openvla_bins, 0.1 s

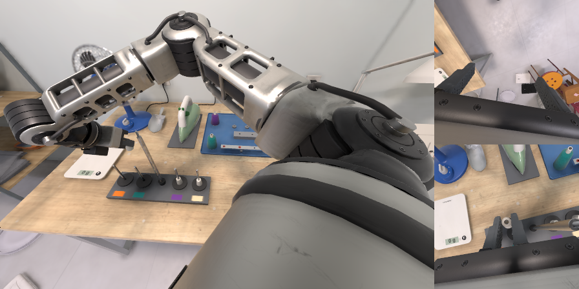R -281 -5 447, 7 15 99, 99 8 -8, 17. L -510 187 -10, 0 71 71, -63 55 -55, 110. Base. Head -51 45. Camera 521, 0 -71 -71

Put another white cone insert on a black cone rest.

128 140 132 127 127 126 1 128 128 128 128 128 128 255 128 128 128 128 128
